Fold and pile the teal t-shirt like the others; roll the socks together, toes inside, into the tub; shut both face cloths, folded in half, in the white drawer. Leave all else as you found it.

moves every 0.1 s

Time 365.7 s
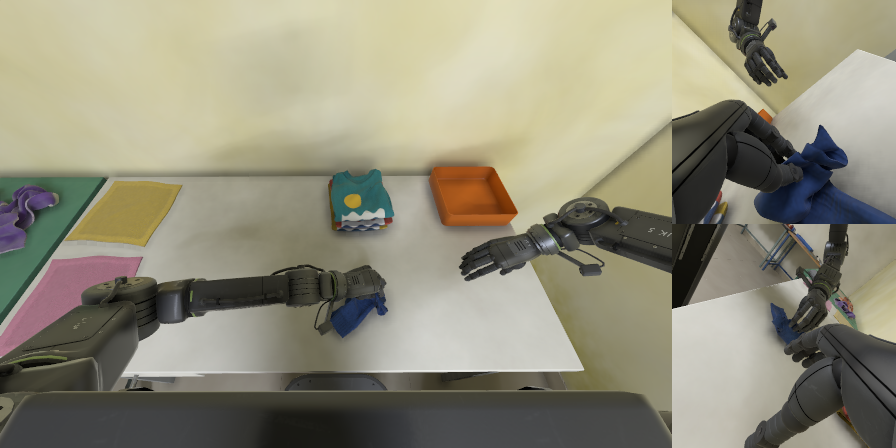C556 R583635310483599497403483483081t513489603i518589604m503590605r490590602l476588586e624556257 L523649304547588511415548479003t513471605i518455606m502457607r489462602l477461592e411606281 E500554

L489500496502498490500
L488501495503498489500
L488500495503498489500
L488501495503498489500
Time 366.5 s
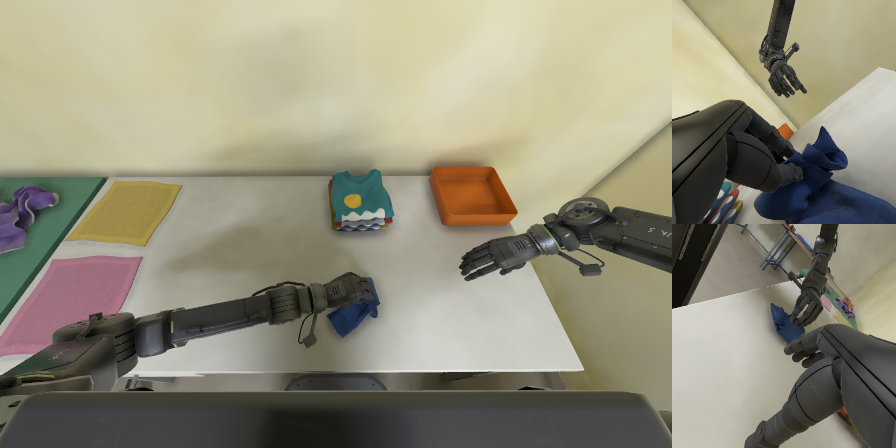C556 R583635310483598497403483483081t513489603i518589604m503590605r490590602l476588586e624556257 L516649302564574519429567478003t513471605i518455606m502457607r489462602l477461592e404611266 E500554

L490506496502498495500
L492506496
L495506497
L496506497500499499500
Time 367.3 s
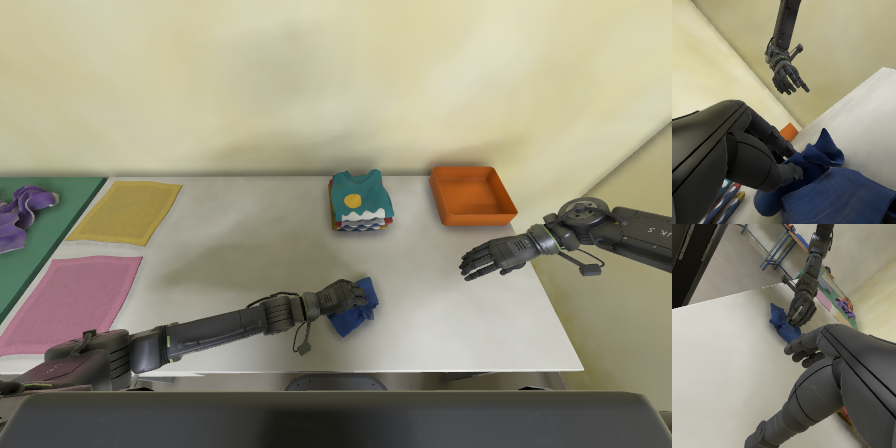C556 R583635310483599497403483483081t513489603i518589604m503590605r490590602l476588586e624556257 L513654300567571521433571478002t513471605i518455606m502457607r489462602l477461592e404613262 E500554

hold
L499500499
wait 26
L499499499t502481493i499511496m501507496r500498501l499498501
L499498499t501493497i500500499m501497498r499490501l498492501
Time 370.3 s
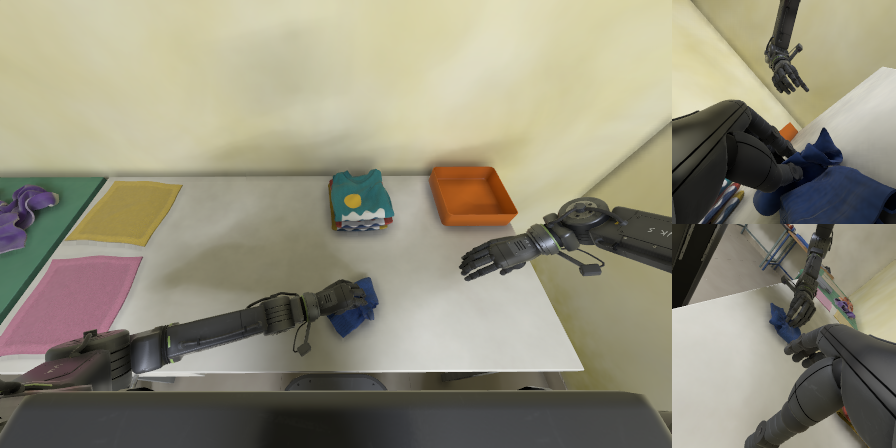C556 R583635310483599497403483483081t513489603i518589604m503590605r490590602l476588586e624556257 L513654300567571521433570478003t513471605i518455606m502457607r489461602l477460592e404613262 E500554

L499497499500501501500t500506499i500487500m501487499r500484501l499481501
L499497499t500511499i500485500m501485499r500483500l500479500
L499497499500500501500t499513500i500484499m501486499r500486500l501485499
L498497499500500501500t500509500i500492499r501492499
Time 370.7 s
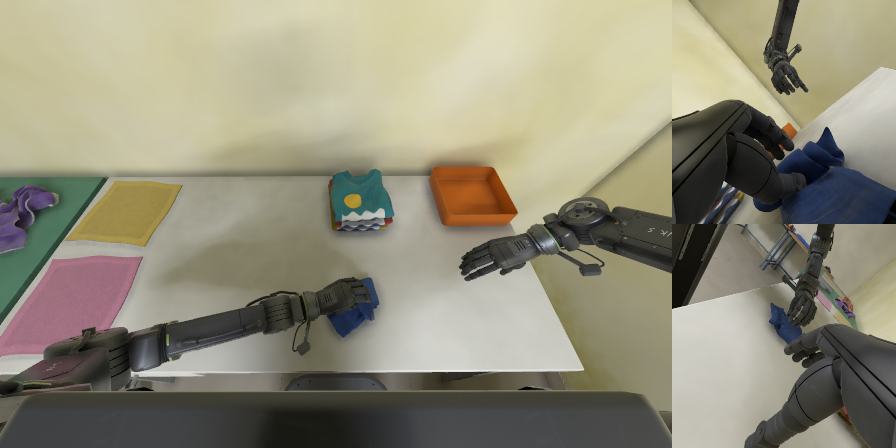C556 R583635310483599497403483483081t513489603i518589604m503590605r490590602l476588586e624556257 L513653300566572521432570478028t513481604i518440606m503441605r489442603l476439592e403612262 E500554

L496497498499500501500t500503500i500498499r501495499l501497499
L493497497499500502500m500499500
L490498497499500502500
L488498496499500502500
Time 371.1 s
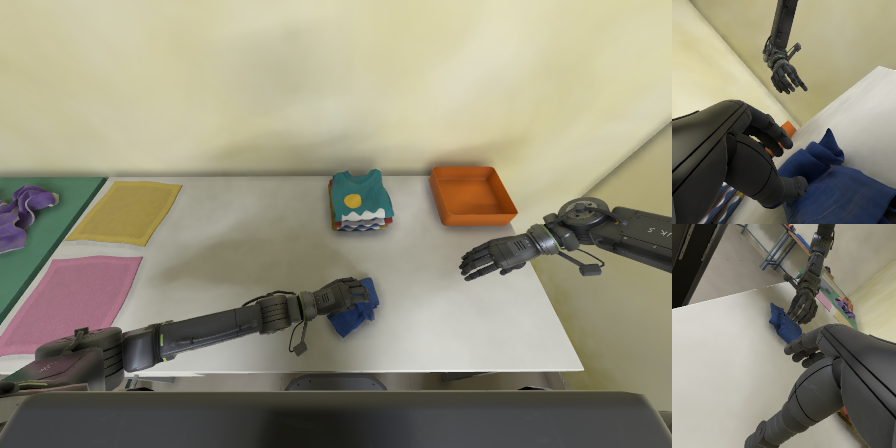C556 R583635310483599497403483483081t513489603i518589604m503590605r490590602l476588586e624556257 L511653300565573520430568477031t513482604i518439605m504439605r490439602l477437592e401611262 E500554

L487497495499500503500
L487496495499499504500
L487495494498498506500
L487494495498497507500
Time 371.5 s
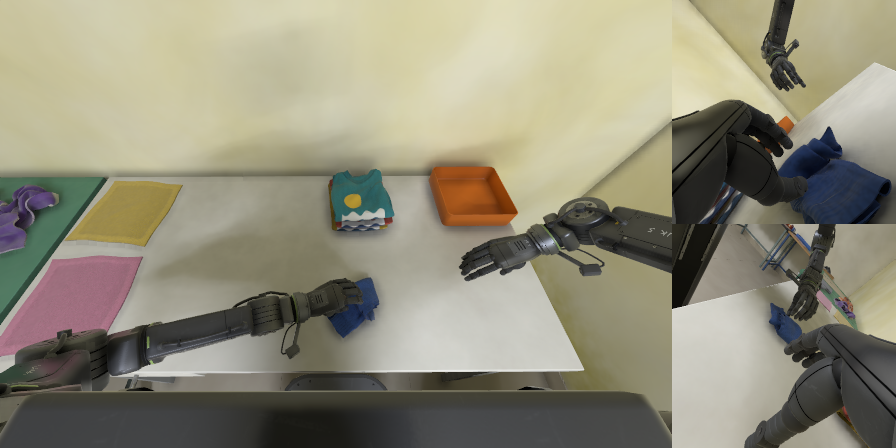C556 R583635310483599497403483483081t513489603i518589604m503590605r490590602l476588586e624556257 L507652298561577520427564475031t513482604i518439605m504439605r490439602l477437592e398609261 E500554

L490491495497497509500
L494489497496497511500
L498486499495498514500
L501483500494498516500
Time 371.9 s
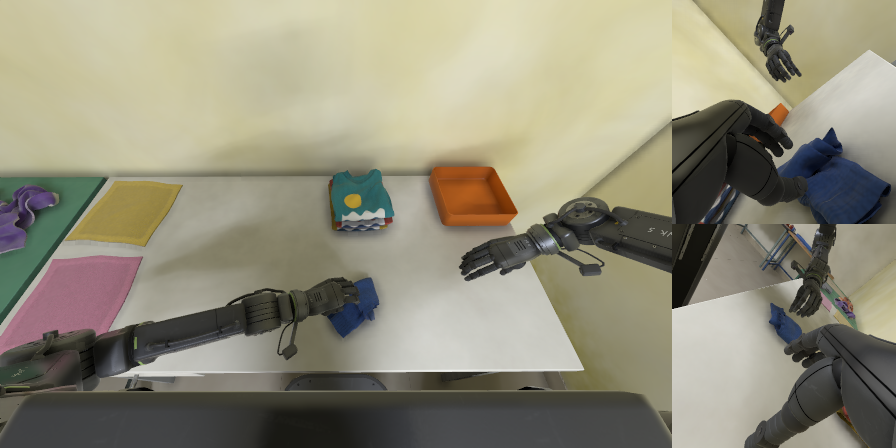C556 R583635310483599497403483483081t513489603i518589604m503590605r490590602l476588586e624556258 L505649298551584518422555471031t513482604i518439605m504439605r490439602l477437592e395607260 E500554

L502481500493498518500
L503480500493498519500
L504481500493498519500
L504483500493498518500e516496531
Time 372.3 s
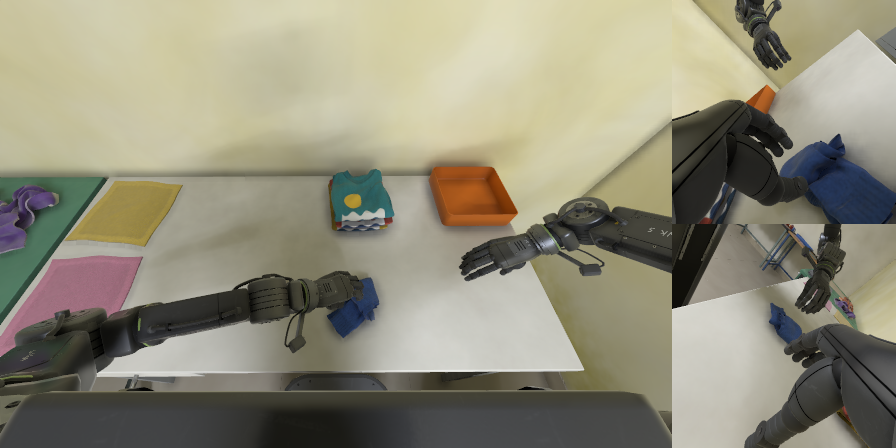C556 R583635310483599497403483483081t513489603i518589604m503590605r490590602l476588586e624556257 L505643298530595511412532465031t513482604i518439605m504439605r490439602l477437592e398605267 E500554

L506485499493498516500
L507486499494498515500
L508488499494498515500
L508489499495498514500
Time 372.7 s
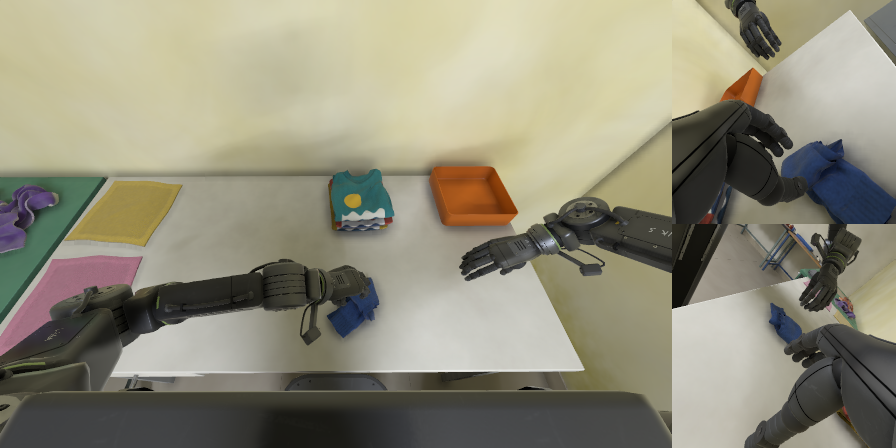C556 R583635310483599497403483483081t513489603i518589604m503590605r490590602l476588586e624556257 L507638298513599505409514461031t513482604i518439605m504439605r490439602l477437592e405605277 E500554

L506492499
L503495499498499505500
L500498499
hold
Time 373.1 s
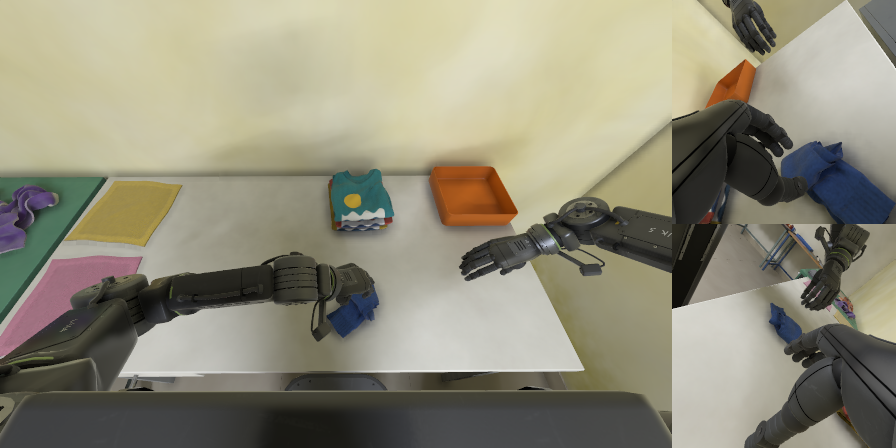C556 R583635310483599497403483483081t513489603i518589604m503590605r490590602l476588586e624556257 L508637297506600502409507460031t513482604i518439605m504439605r490439602l477437592e410605281 E500554

hold
hold
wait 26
L502501502499501502500t500502500i500498500m500498500r500498500l500498500
L505502505498502505500t500503500i500497500m500497500r500497500l500497500
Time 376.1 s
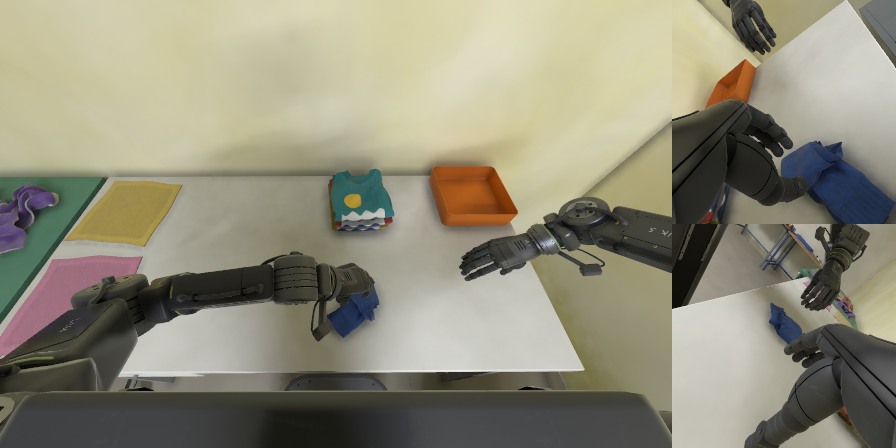C556 R583635310483599497403483483081t513489603i518589604m503590605r490590602l476588586e624556257 L508637298506600502409506460031t513482604i518439605m504439605r490438602l477437592e410605281 E500554

L509503509497502508500i500497500l500497500
L512504511496503509500
L514506512496503511500
L515508511495503512500e531488527
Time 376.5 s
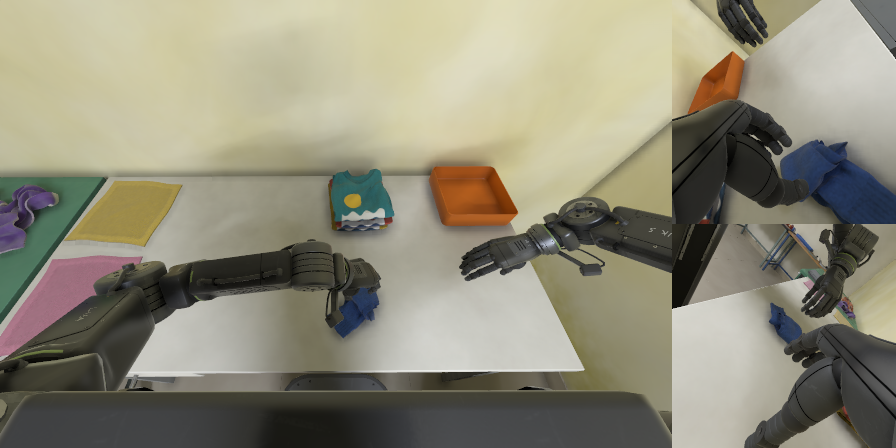C556 R583635310483599497403483483081t513489603i518589604m503590605r490590602l476588586e624556257 L512639301496600498407496463036t513485604i518436605m504436605r490436602l477434592e417603287 E500554

L515511510495503512500e532483529
L515513508495503512500e531479529
L513515506496503512500e530479526
L512515505497503511500e528480522
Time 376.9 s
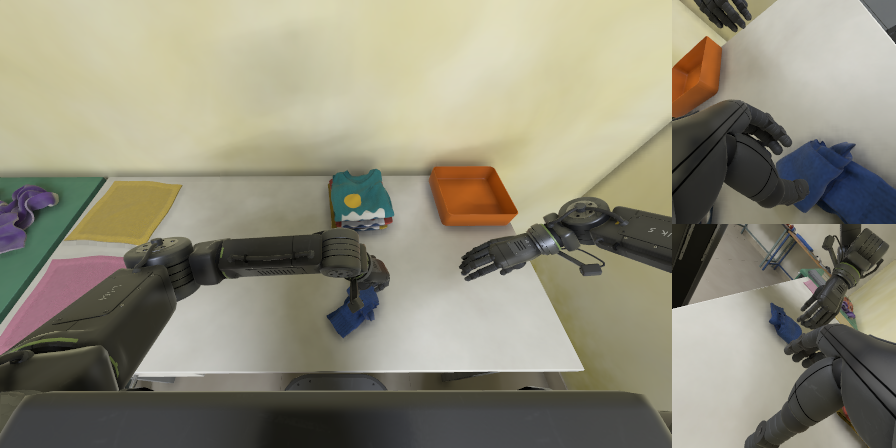C556 R583635310483599497403483483081t513489603i518589604m503590605r490590602l476588586e624556257 L516643304482598493408480467037t513485604i518436605m504436605r490436602l477434592e428598296 E500554

L510514503497502509500e525484517
L508512502498502507500e520488512
Le513492507
hold
